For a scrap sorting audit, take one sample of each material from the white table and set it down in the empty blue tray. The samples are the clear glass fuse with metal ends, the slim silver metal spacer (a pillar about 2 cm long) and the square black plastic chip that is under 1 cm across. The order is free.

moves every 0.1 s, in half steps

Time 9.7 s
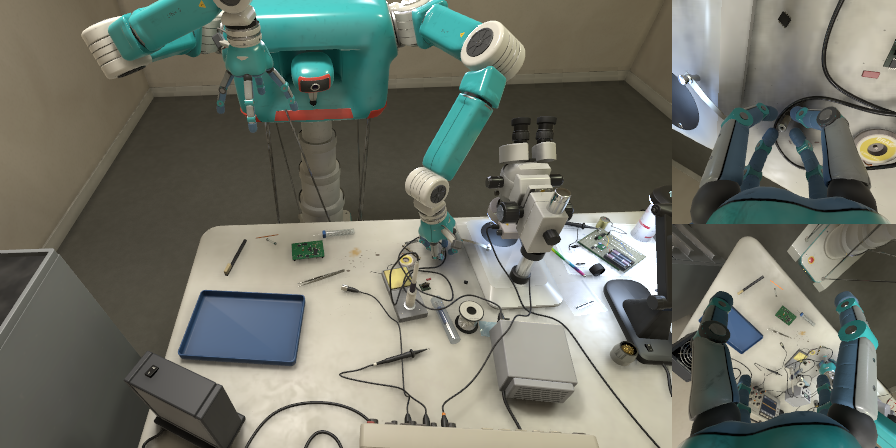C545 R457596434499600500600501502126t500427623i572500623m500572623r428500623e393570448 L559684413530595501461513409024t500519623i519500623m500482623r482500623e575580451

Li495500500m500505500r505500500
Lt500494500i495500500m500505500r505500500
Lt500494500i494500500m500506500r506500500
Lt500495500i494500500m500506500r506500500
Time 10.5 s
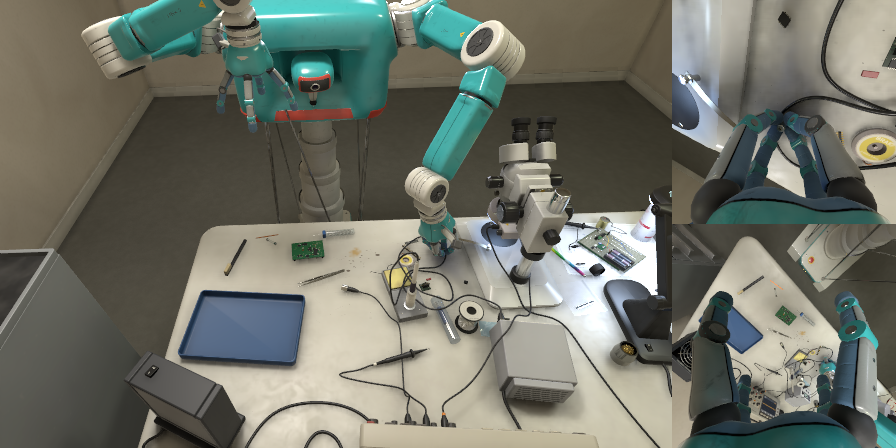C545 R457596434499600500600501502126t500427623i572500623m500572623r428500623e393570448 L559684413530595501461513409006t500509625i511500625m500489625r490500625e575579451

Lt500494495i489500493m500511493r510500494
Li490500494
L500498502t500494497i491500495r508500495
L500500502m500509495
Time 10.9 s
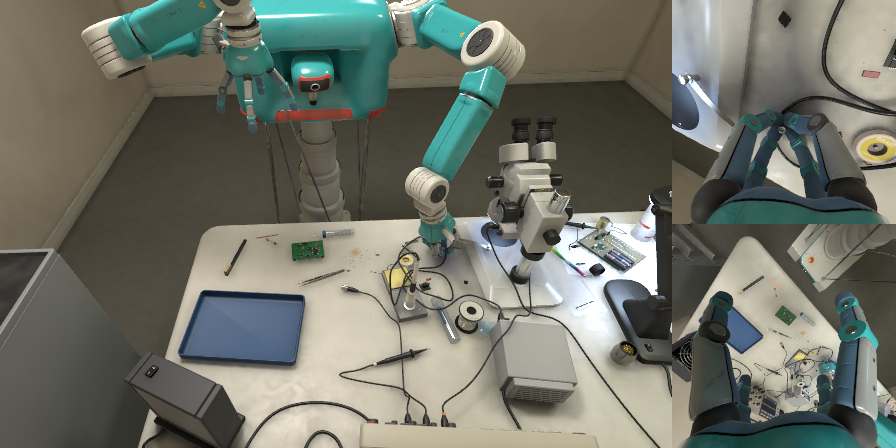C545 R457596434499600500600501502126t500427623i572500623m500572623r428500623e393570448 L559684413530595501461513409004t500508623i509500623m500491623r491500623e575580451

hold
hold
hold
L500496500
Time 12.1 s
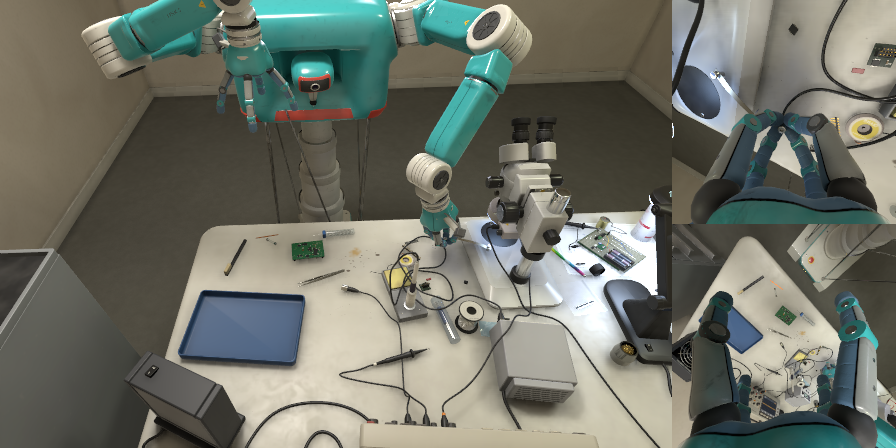C545 R457596434499600500600501502126t500427623i572500623m500572623r428500623e393570448 L559675413531595501461513409004t500508623i509500623m500491623r491500623e577573453

hold
hold
L496482501
L490468499t500495497i492500496r508500496
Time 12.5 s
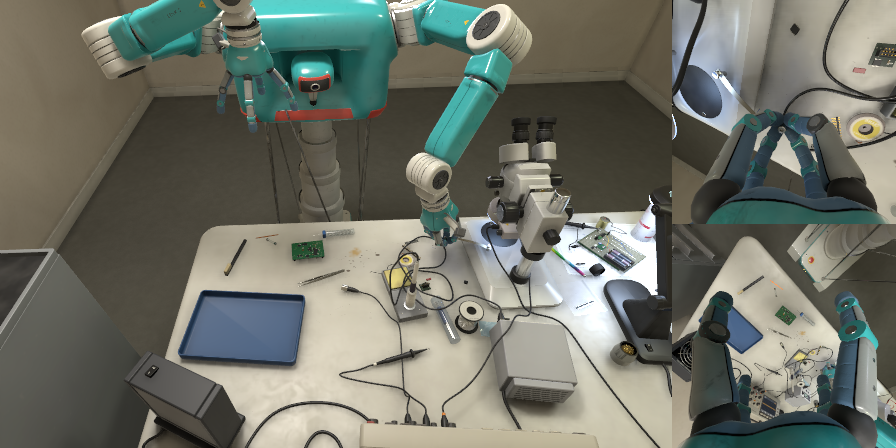C545 R457596433499600500600501502126t500427623i572500623m500572623r428500623e393570448 L559674413531595501461514409004t500508623i509500623m500491623r491500623e577572453

L476462496502506502500i493500496r507500496
L461464492503514505500m500508496
L453472489503524505500r507500497
L453482489503532507500i493500497
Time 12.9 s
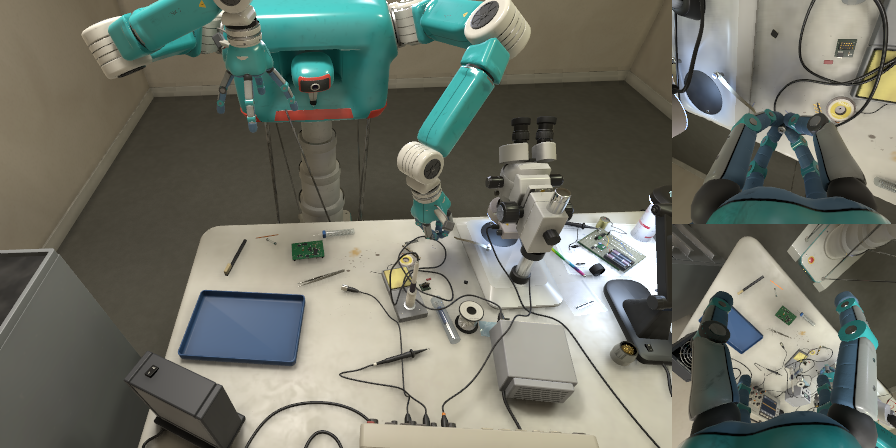C545 R457596434499600500600501502126t500427623i572500623m500572623r428500623e393570448 L551667411529596500452514414004t500509623i509500623m500491623r491500623e574569453

L455492491505534507500
L457496492505534507500
L457498490503534507500
L459498490503534507500
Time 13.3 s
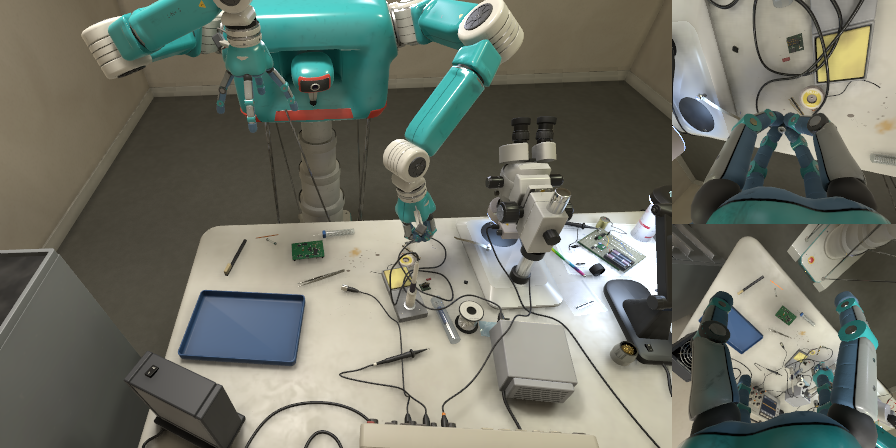C545 R457596434499600500600501502126t500427623i572500623m500572623r428500623e393570448 L541666408523597496430514429005t500509623i510500623m500491623r491500623e571570451

L459496490503534507500
L459496490501534506500
L457498490501536506500
L457498490501536506500
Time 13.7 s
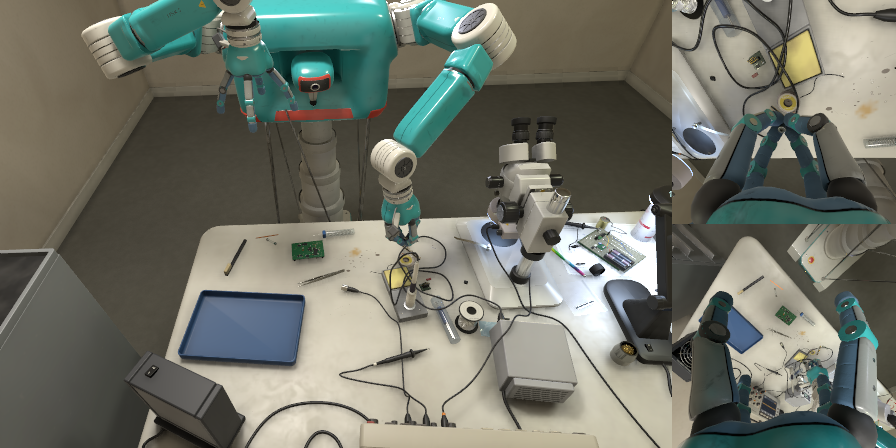C545 R457596434499600500600501502126t500427623i572500623m500572623r428500623e393570448 L532666406517598492414511451005t500509623i510500623m500491623r491500623e568572450

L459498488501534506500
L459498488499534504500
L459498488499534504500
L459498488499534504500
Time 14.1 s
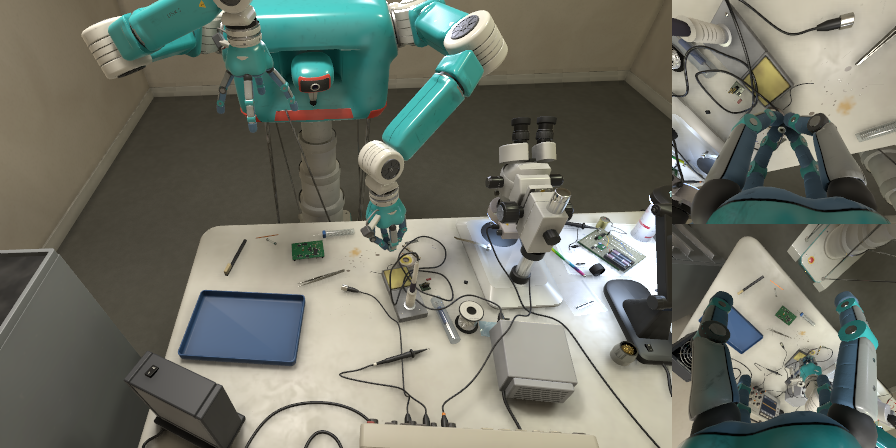C545 R457596434499600500600501502126t500427623i572500623m500572623r428500623e393570448 L523666403511599489404508475005t500509623i510500623m500491623r491500623e564575449

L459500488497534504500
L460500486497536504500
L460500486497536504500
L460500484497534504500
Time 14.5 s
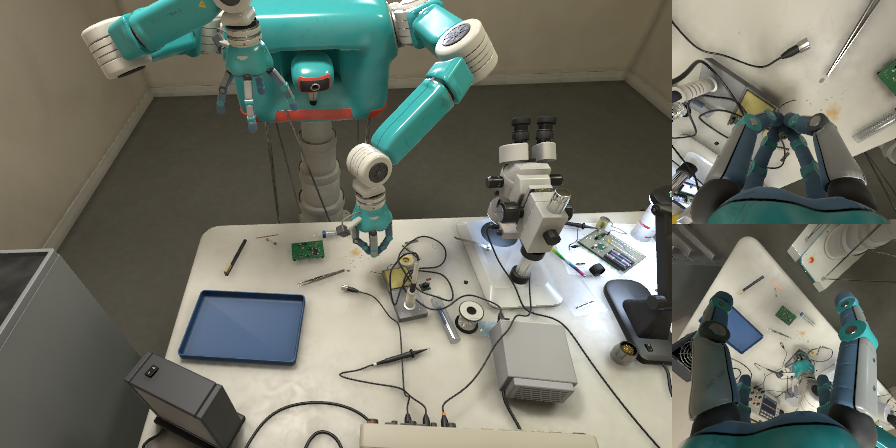C545 R457596434499600500600501502126t500427623i572500623m500572623r428500623e393570448 L514667399505599485400506502001t500507622i508500623m500492623r492500623e560578448

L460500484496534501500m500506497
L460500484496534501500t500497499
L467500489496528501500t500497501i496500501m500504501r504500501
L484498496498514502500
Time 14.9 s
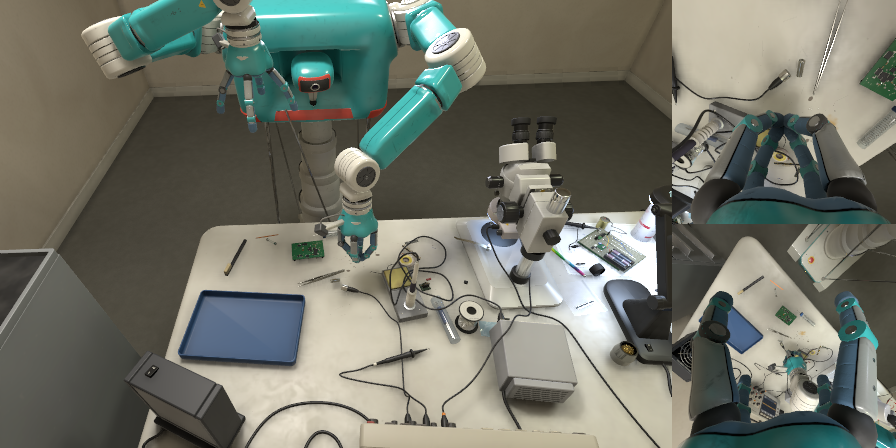C545 R457596434499600500600501502126t500427623i572500623m500572623r428500623e393570448 L505668396500598482403505526001t500507623i508500623m500492623r492500623e556581447

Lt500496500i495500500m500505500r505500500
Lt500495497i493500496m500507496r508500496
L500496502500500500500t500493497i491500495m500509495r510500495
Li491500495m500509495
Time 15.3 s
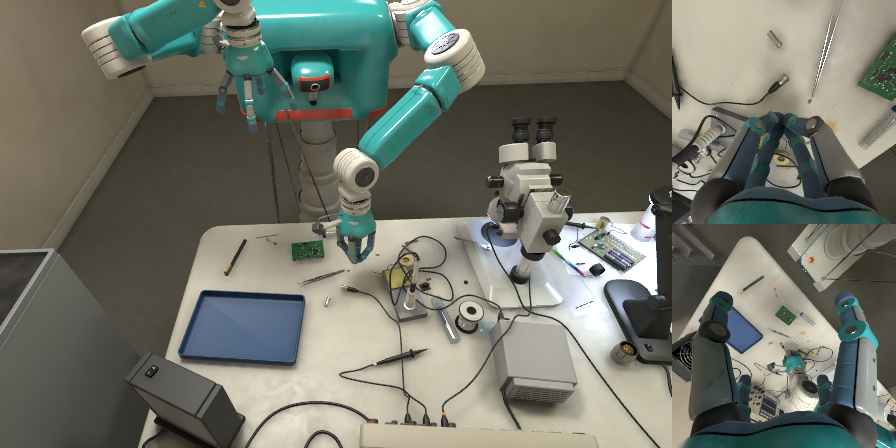C545 R457596434499600500600501502126t500427623i572500623m500572623r428500623e393570448 L505667396499598482404505527000t500507624i507500624m500493624r493500625e556581447

hold
Li495500497r506500497
Lt500501500i501500501m500501499r499500500
Lt500518505i528500506m500479505r471500506
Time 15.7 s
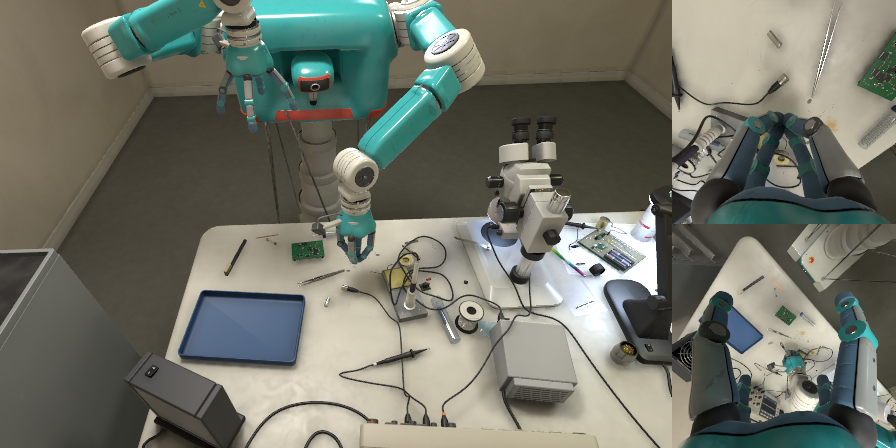C545 R457596434499600500600501502126t500427623i572500623m500572623r428500623e393570448 L505667396499598482404505527002t500508625i509500625m500492625r492500625e555581447

Lt500548504i560500501m500458505r434500499
Lt500556500i576500489m500444501r422500488
Lt500547495i566500480m500450495r439500482
Lt500527493i536500484r462500479
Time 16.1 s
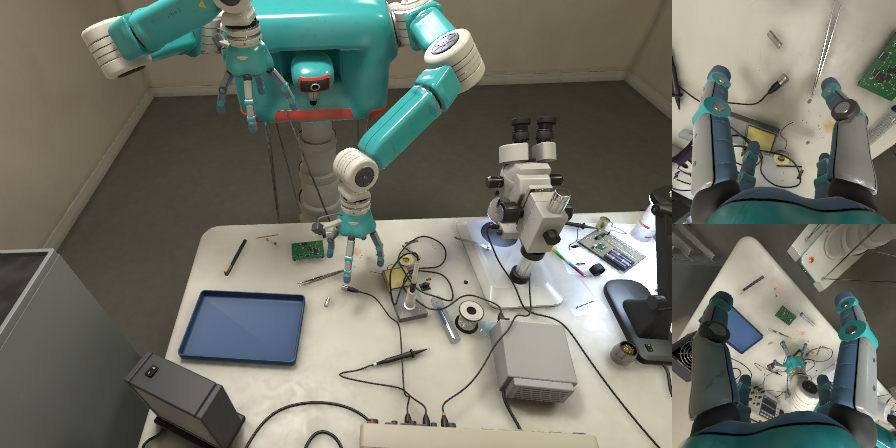C545 R457596434499600500600501502126t500427623i572500623m500572623r428500623e393570448 L505667396499598482404505527111t500564626i582500619m500439627r419500620e555581447

Lt500512496i517500490m500482494
Lt500506498i510500492m500492497r487500490
hold
L503496507500498500500t500494500m500505499r495500496
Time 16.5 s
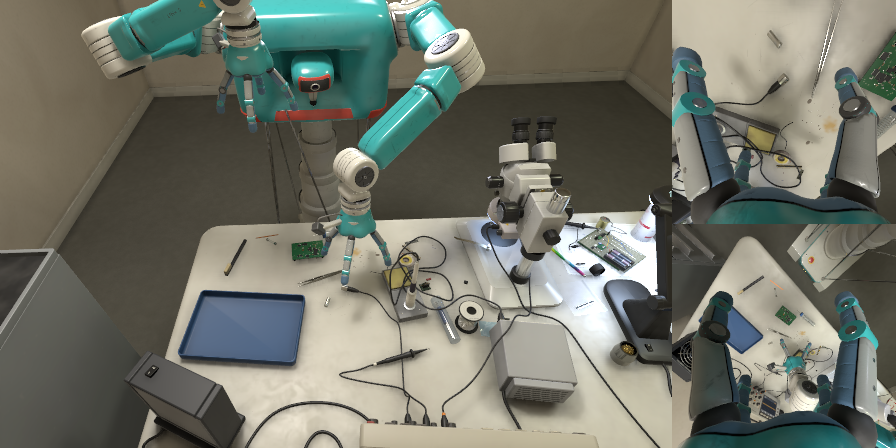C545 R457596434499600500600501502126t500427623i572500623m500572623r428500623e393570448 L505667396499598482404505527126t500573623i594500610m500428623r405500610e555581447

L511494522500494500500t500487500m500512500
L517490535500488500500
L519488537500478498500t500490500m500511500
L521490535500468498500t500494500m500511500
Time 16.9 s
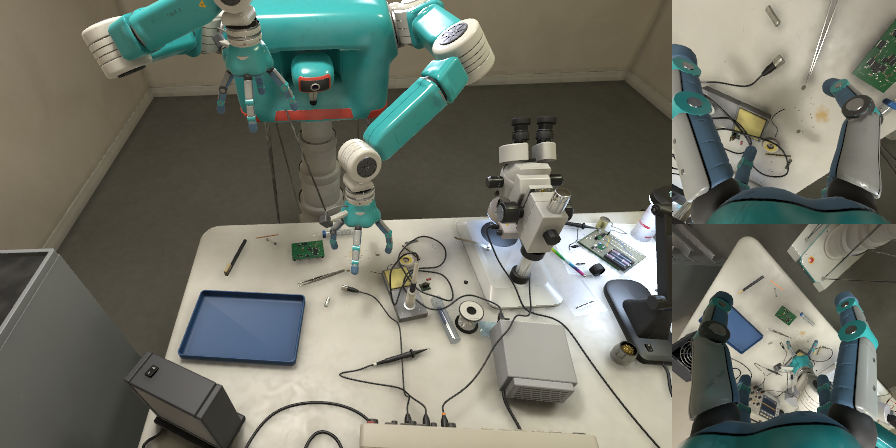C545 R457596434499600500600501502126t500427623i572500623m500572623r428500623e393570448 L508666402502598482401505514103t500558624i596500608m500441623r404500609e559577447

L521490534500464498500t500495500m500511500
L526490530501464496500t500495500m500511500
L528490526499464496500t500494499m500511499
L529492524498464498500t500493500m500511496
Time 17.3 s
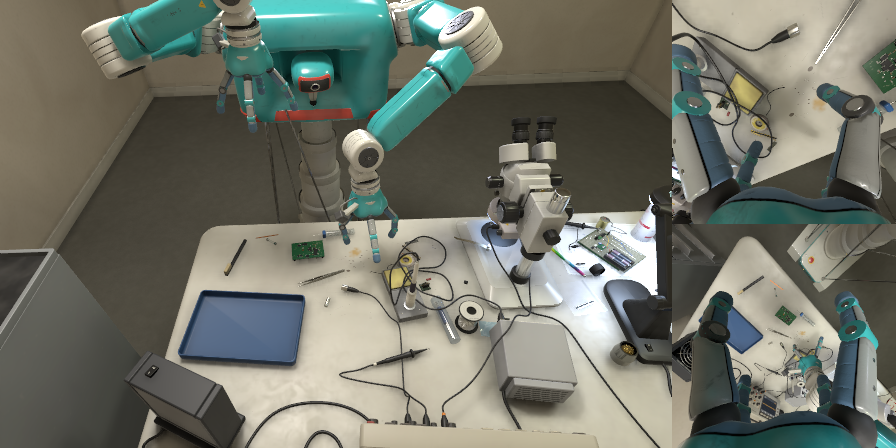C545 R457596434499600500600501502126t500427623i572500623m500572623r428500623e393570448 L514664408509598483401507487084t500552623i596500608m500454623r404500609e562573449

L531494521498466498500t500492500m500512493
L536494517497466495500t500492500m500514489
L536494514497464495500t500492498m500512491
L537496512496464497500t500492495m500511494
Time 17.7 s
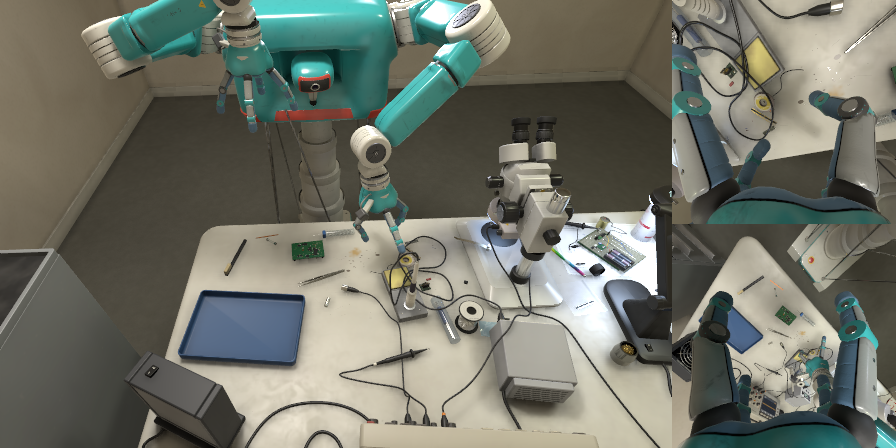C545 R457596434499600500600501502126t500427623i572500623m500572623r428500623e393570448 L522664412516597484408509461059t500542622i596500608m500470612r404500609e565570450

L537496510494464497500t500490492m500510498e509486505
L538496506494468497500t500489489m500512499
L534498505496476497500t500489492m500511500
L530498504498484498500t500491496m500505500
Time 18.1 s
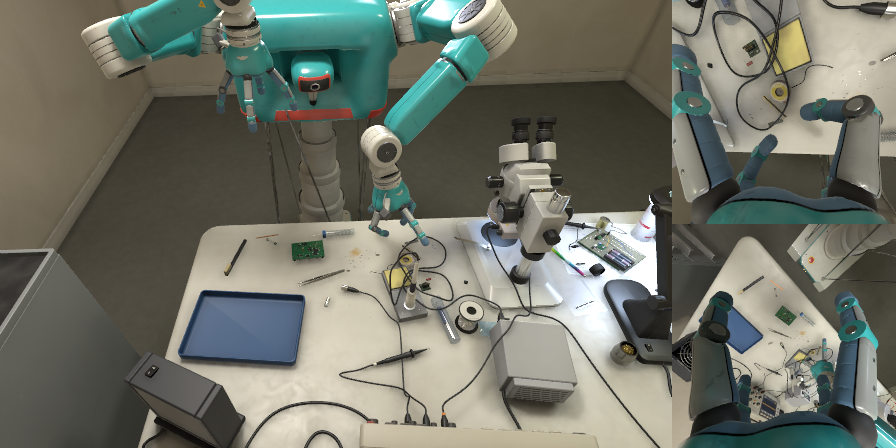C545 R457596434499600500600501502126t500427623i572500623m500572623r428500623e393570448 L530664413521597485419509442034t500529612i596500608m500482612r404500609e568568451

L518498503t500494499m500504500
Lt500495500
Lt500495500
Lt500493500
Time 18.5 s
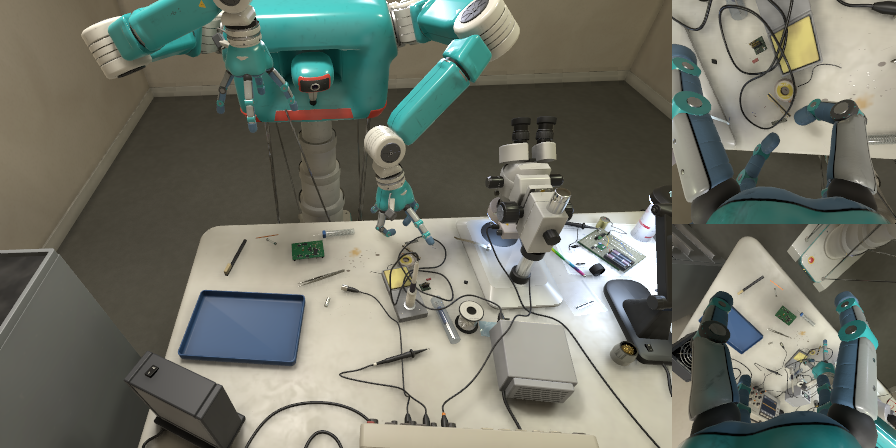C545 R457596434499600500600501502126t500427623i572500623m500572623r428500623e393570448 L532664413522597486420509441025t500522612i596500608m500484611r404500609e569568451

hold
Lt500495500
L510496499498492500500t500499499m500503499
L523496497496482497500t500499500m500500499
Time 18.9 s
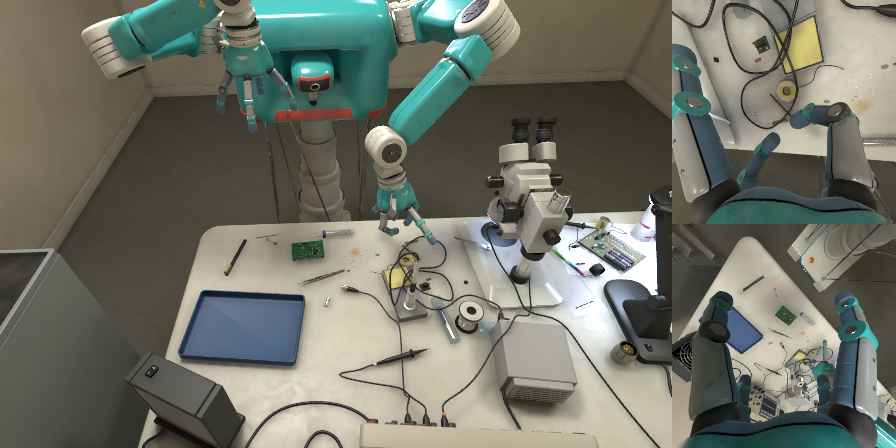C545 R457596434499600500600501502126t500427623i572500623m500572623r428500623e393570448 L533664412523596486423509437019t500517611i596500608m500485611r404500609e569568451

L531498495495478495500t500498500m500499500
L531498495494478497500t500498500m500499500
L521496497496486497500
L508496499
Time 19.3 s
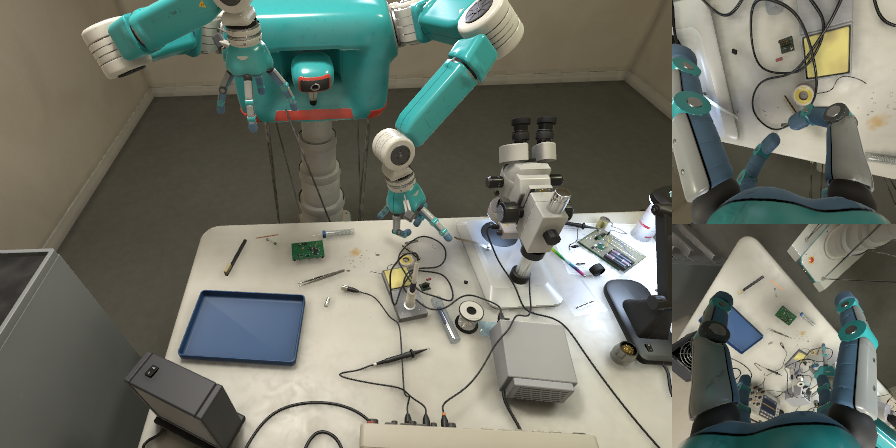C545 R457596434499600500600501502126t500427623i572500623m500572623r428500623e393570448 L539664411527595486431509428018t500516611i596500608m500484611r404500609e571567452

hold
hold
hold
Lr508500507
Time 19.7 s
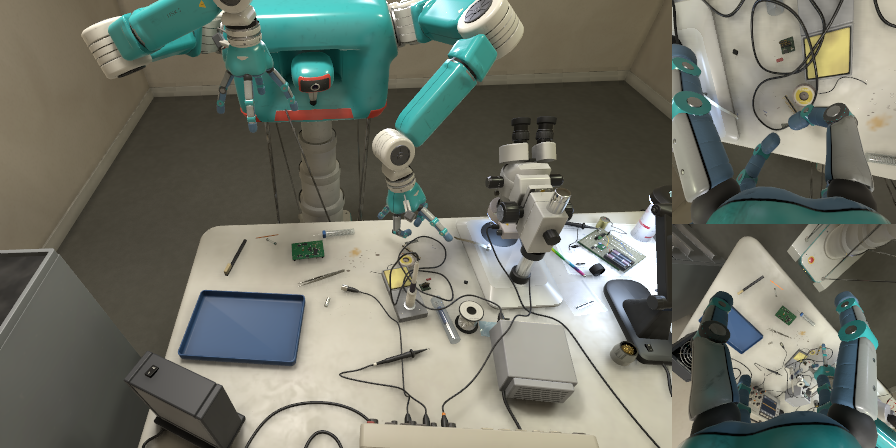C545 R457596434499600500600501502126t500427623i572500623m500572623r428500623e393570448 L539664411527595486431509428018t500516611i596500608m500484611r404500609e571567452

Lr513500510
Lr515500511
Lr516500510
Lr516500509
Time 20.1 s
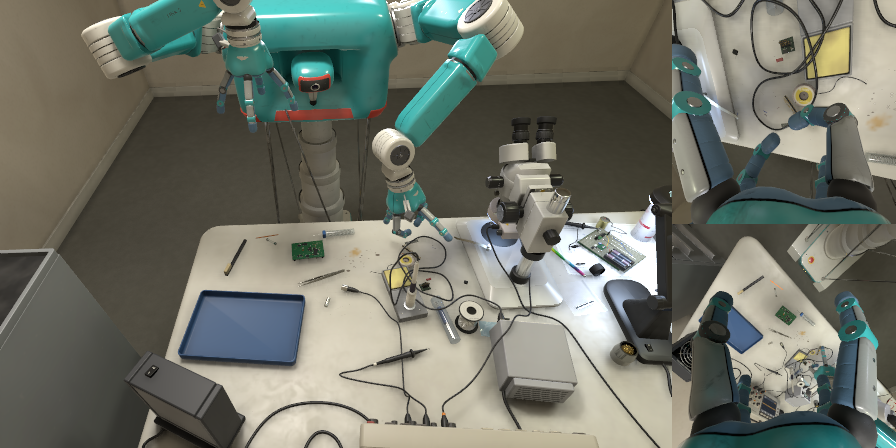C545 R457596434499600500600501502126t500427623i572500623m500572623r428500623e393570448 L538664411527595486431509428018t500516611i596500608m500484611r422500622e571567452

Lr517500508
Lr517500506
Lr518500505
Lr518500504
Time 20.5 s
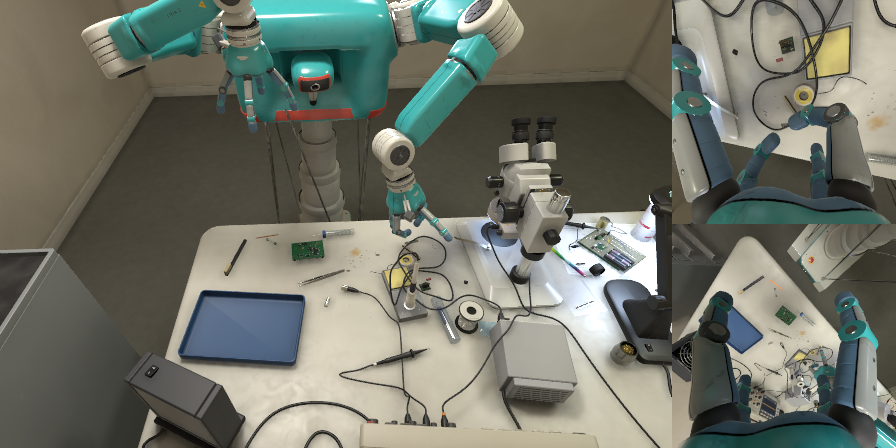C545 R457596434499600500600501502126t500427623i572500623m500572623r428500623e393570448 L538664411527595486431509428018t500516611i596500608m500484611r442500629e571567452

Lr518500503
Lr518500502
L502498500r518500501
L508498499500498500500r518500499
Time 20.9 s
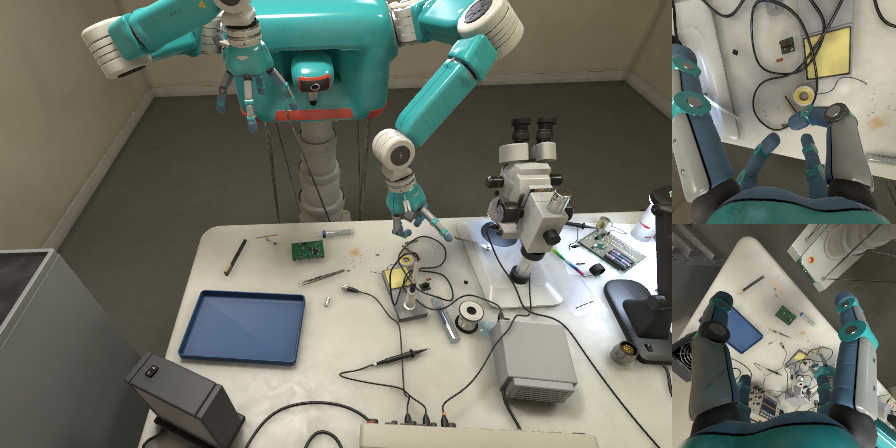C545 R457596434499600500600501502126t500427623i572500623m500572623r428500623e393570448 L539664411527595486431509428018t500516611i596500608m500484611r462500632e571567452

L517498496498496500500r518500498
L523500493498492500500r518500497
L527500492496488497500r517500496
L532502489494482497500r517500495
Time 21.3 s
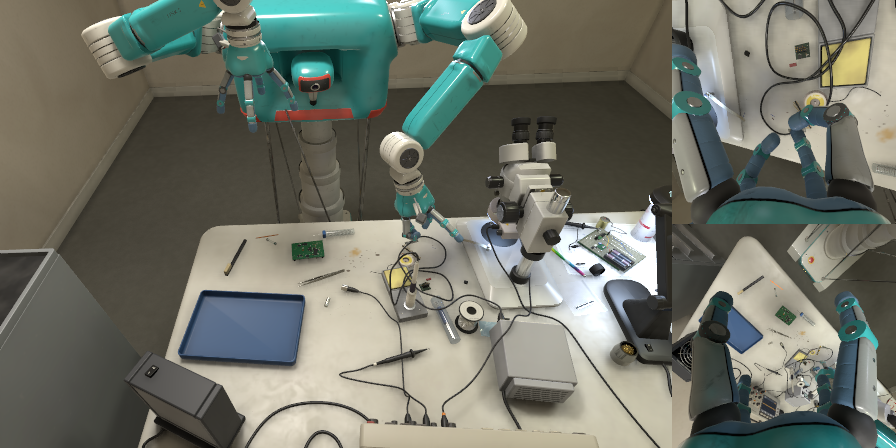C545 R457596434499600500600501502126t500427623i572500623m500572623r428500623e393570448 L544664409529595486437508423017t500515611i596500608m500484611r482500629e573568452

L535504485494480497500r517500494
L539508482495476495500r516500493
L542514478493474495500r516500492
L540518474491472495500r515500491
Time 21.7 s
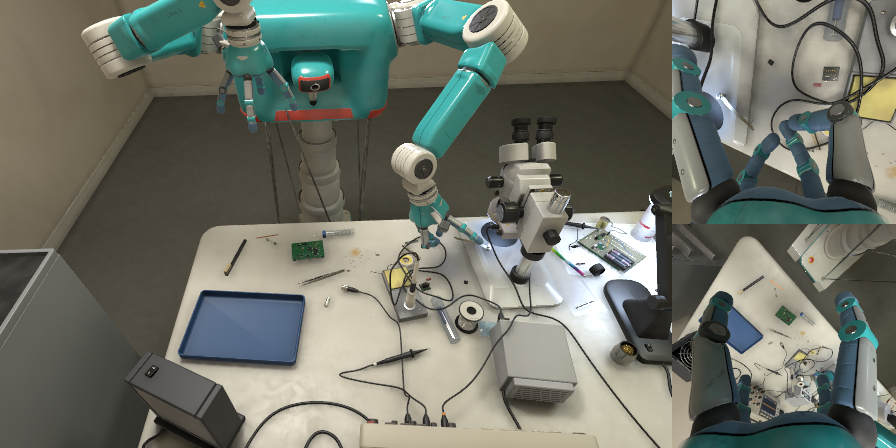C545 R457596434499600500600501502126t500427623i572500623m500572623r428500623e393570448 L553667404534593487453505412017t500515611i596500608m500484611r500500621e574571452

L539522471491472495500r512500491
L533522470491474495500r509500493
L528522472491478495500r506500494
L524520475492486497500r504500494
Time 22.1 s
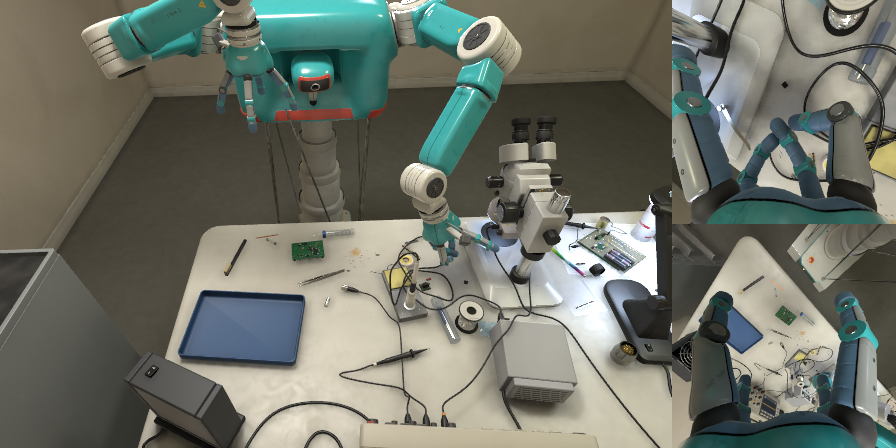C545 R457596434499600500600501502126t500427623i572500623m500572623r428500623e393570448 L560673398540591488470501405017t500515611i596500608m500484611r511500612e572577450

L519520479496492497500r503500495
L515516482r503500495
L512512486r503500495
L510508487r502500495
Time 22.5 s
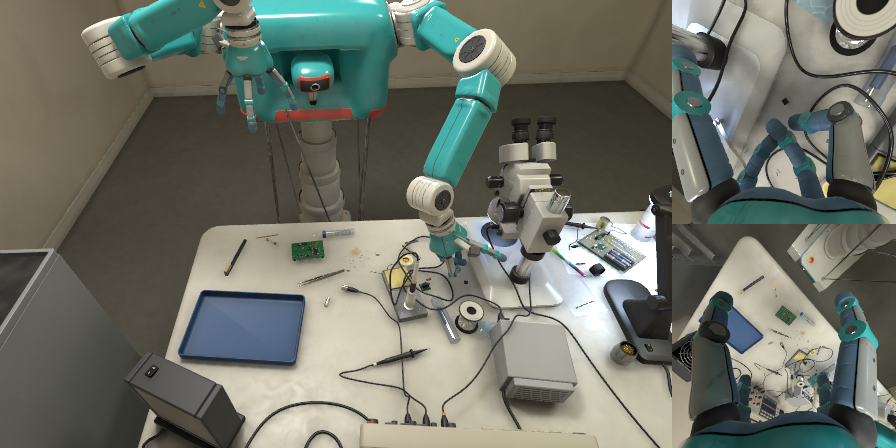C545 R457596434499600500600501502126t500427623i572500623m500572623r428500623e393570448 L564677394541591489472501404017t500515611i596500608m500484611r515500606e571583449

L507506491r502500495
L503502496r502500495
Lr502500495
Lr501500495
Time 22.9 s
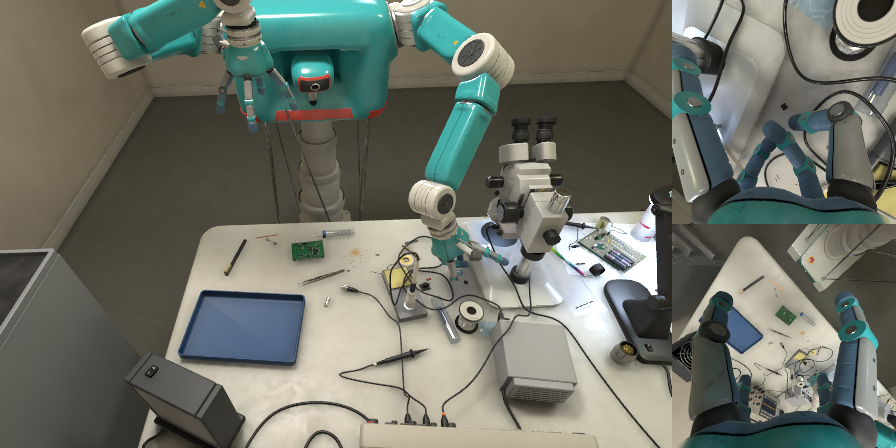C545 R457596434499600500600501502126t500427623i572500623m500572623r428500623e393570448 L564678393541591488472500404017t500515611i596500608m500484611r517500600e571585449

Lr501500495
L502498502r500500499
L508510499r500500499
L514524498500502500500r500500499
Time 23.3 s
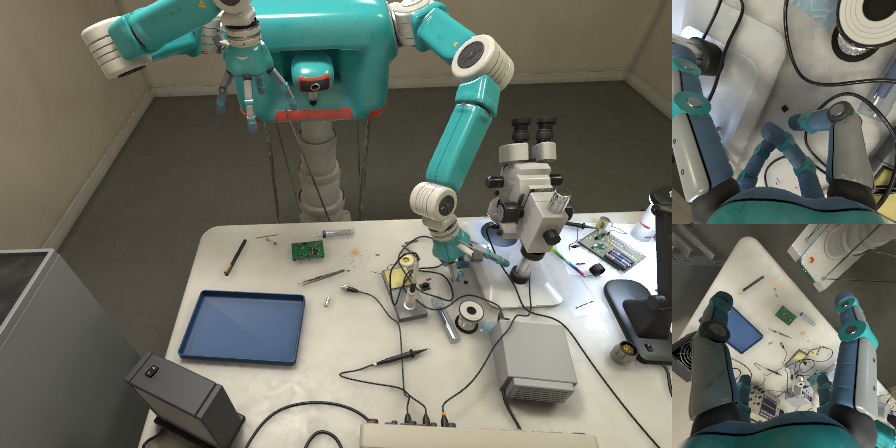C545 R457596434499600500600501502126t500427623i572500623m500572623r428500623e393570448 L565680392541591488472500404017t500515611i596500608m500484611r517500597e571585449

L517532496
L519532497498502498500
L514528498r500500499
L510518499r500500499
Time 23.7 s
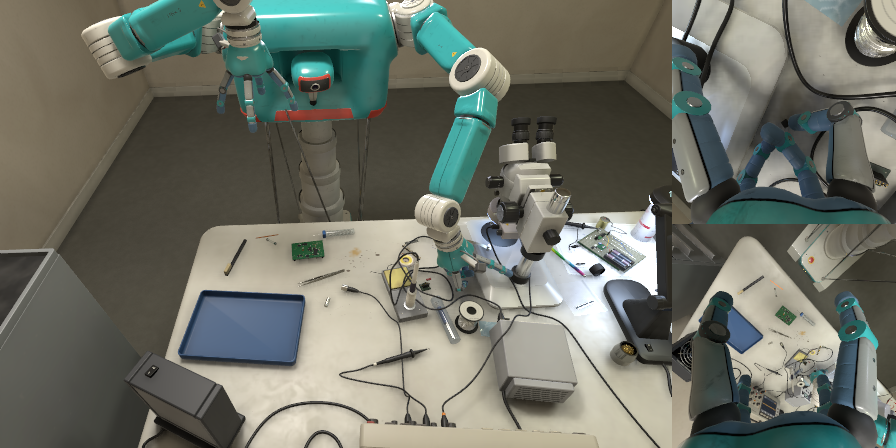C545 R457596434499600500600501502126t500427623i572500623m500572623r428500623e393570448 L569687391542590488471500404017t500515611i596500608m500484611r518500596e571591449

L504506499r500500499
Lr500500499
L500498502r500500499
Lr500500499
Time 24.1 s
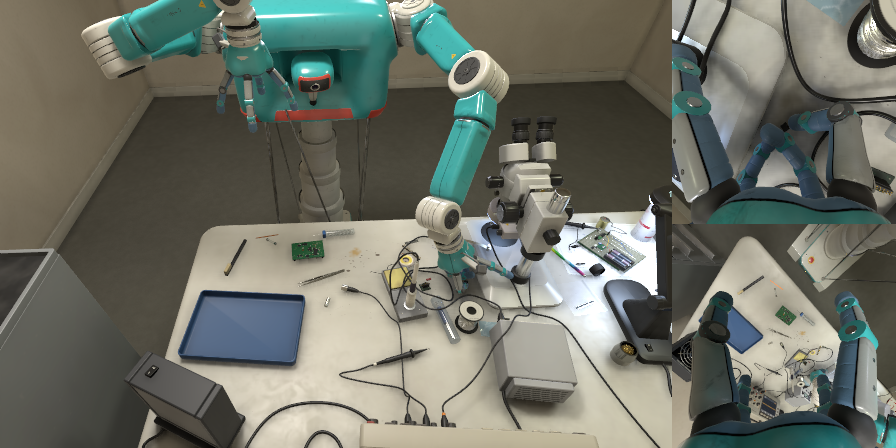C545 R457596434499600500600501502126t500427623i572500623m500572623r428500623e393570448 L569687391541590487471500404017t500515611i596500608m500484611r518500594e570593449

Lr500500499
Lr500500499
L500498502r500500499
L500504502r500500499
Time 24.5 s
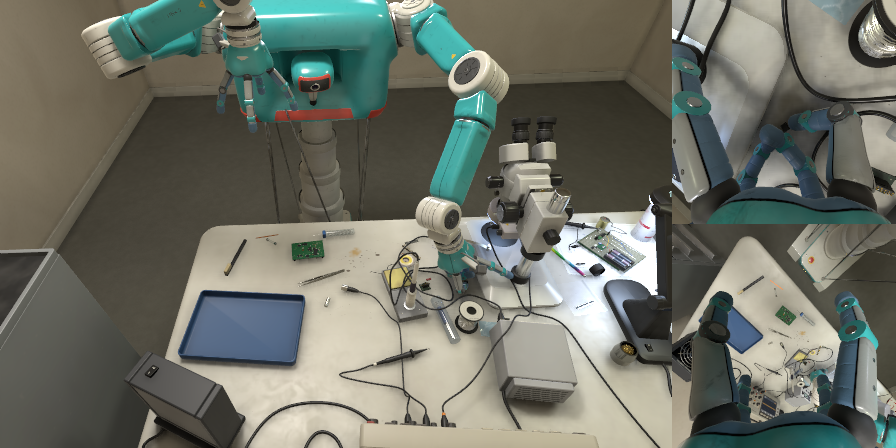C545 R457596434499600500600501502126t500427623i572500623m500572623r428500623e393570448 L569688391541590487471500404017t500515611i596500608m500484611r518500593e570593449

L500508500r500500499
L500496502r500500499
Lr500500499
Lr500500499
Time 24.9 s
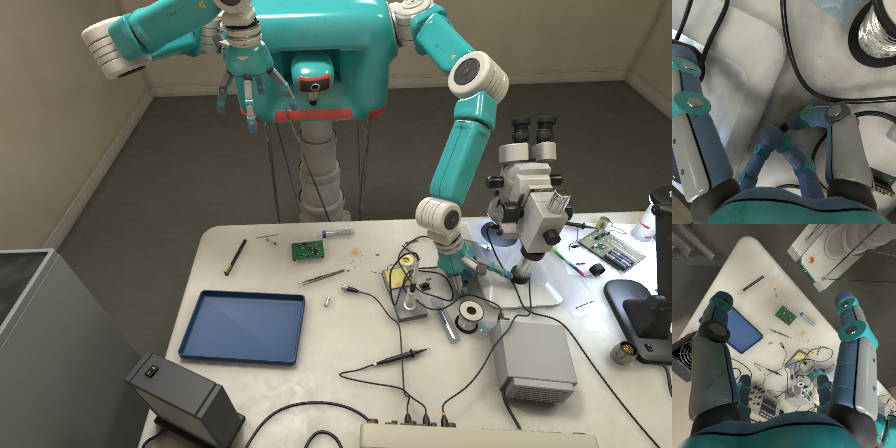C545 R457596434499600500600501502126t500427623i572500623m500572623r428500623e393570448 L569688391541590487471500404017t500515611i596500608m500485611r518500592e570593449

Lr500500499
Lr500500499
Lr500500499
Lr500500499
